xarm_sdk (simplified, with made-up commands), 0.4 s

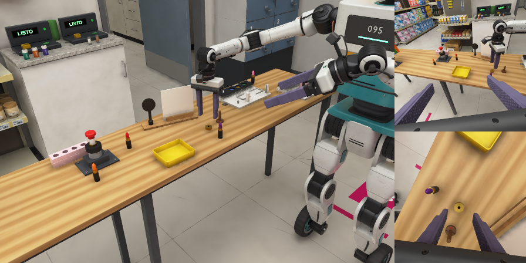R 481 -471 873, 0 0 -100, 37 -93 0, 60. L 574 -57 1130, 32 -80 -50, -93 -37 0, 128. Base. Camera 1302 479 1531, -54 -67 -51, -77 64 -4
right.set_servo_cartesian([481.3, -470.8, 873.3, -179.8, 0.2, 21.5])
right.set_gripper_position(401)
left.set_servo_cartesian([573.7, -56.7, 1129.8, -180.0, -60.0, -68.1])
left.set_gripper_position(850)
base.move(0.0, 0.0, 0.0)

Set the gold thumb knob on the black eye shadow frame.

right.set_servo_cartesian([485.9, -464.2, 851.0, -179.8, 0.1, 21.8])
left.set_servo_cartesian([573.6, -56.7, 1129.9, -180.0, -60.0, -68.1])
base.move(-0.2, 0.0, 0.0)
